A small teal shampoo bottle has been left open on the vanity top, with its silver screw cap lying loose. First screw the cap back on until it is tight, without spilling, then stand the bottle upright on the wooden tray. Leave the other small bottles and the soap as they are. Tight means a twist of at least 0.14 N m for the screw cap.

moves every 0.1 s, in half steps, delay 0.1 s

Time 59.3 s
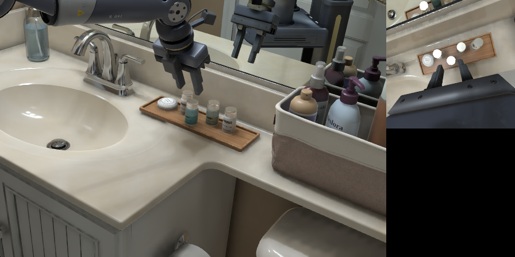C530 R502622502524591535582500443042e418556436

R483412476
R485426479
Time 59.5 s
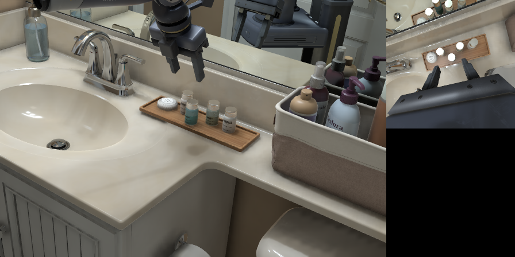C530 R500613500524590535582500443060e415551434

R489446485
R493468493
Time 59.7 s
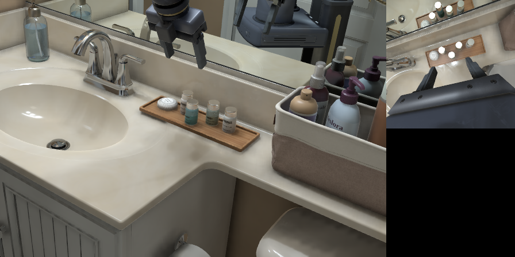C530 R498604498524590535582500443078e413548432

R497486498
hold
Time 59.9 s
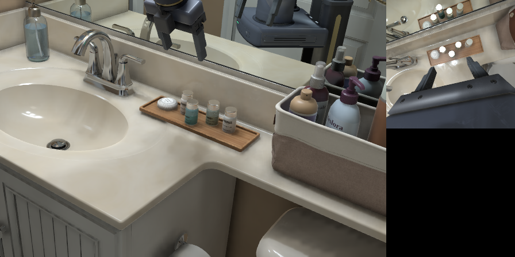C530 R497600497524590535582500443078e412546431

R498500499
hold
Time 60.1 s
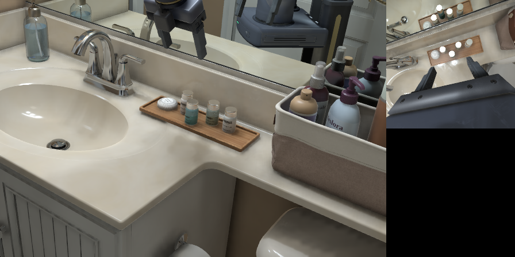C530 R497600497524591535582500443078e412546431

hold
hold
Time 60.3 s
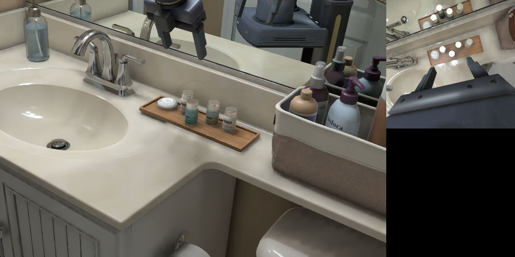C530 R497600497524591535582500443078e412546431

hold
hold
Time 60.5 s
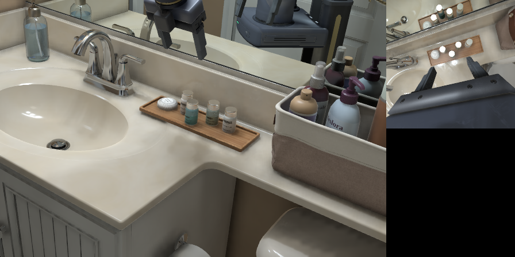C530 R497600497524591535582500443078e412546431

hold
hold
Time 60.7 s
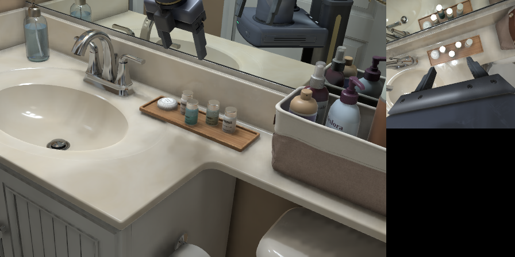C530 R497600497524591535582500443078e412546431

done
